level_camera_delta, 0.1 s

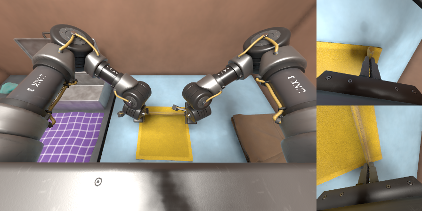R 162 584 317, 1 91 42, 2 -42 91, 4. L -92 583 325, 1 91 42, 3 -42 91, 4. Base. Head 0 57. Camera 1504, 0 84 54, 100 0 0

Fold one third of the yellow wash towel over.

R499515487506500499498 L499515488507500500497 B500500500
